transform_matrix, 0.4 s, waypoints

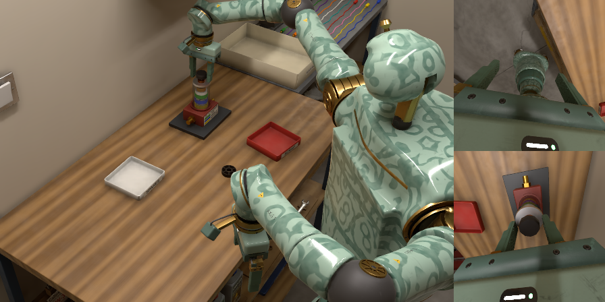R 342 -693 180, 1 1 -100, 78 -63 0, 48. L 399 101 237, 0 0 -100, 0 -100 0, 110. Base. Camera 628 762 1118, -20 -74 -64, -97 22 4
right matrix: 0.631 0.776 0.007 0.342 0.776 -0.631 0.009 -0.693 0.011 0.000 -1.000 0.180; gripper: 0.048
left matrix: 1.000 0.000 -0.001 0.399 0.000 -1.000 0.001 0.101 -0.001 -0.001 -1.000 0.237; gripper: 0.110
base: 0.000 0.000 0.000

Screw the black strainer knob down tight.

right matrix: -0.128 0.992 0.005 0.341 0.992 0.128 0.008 -0.693 0.007 0.006 -1.000 0.180
left matrix: 1.000 0.000 -0.001 0.399 0.000 -1.000 0.000 0.101 -0.001 0.000 -1.000 0.237
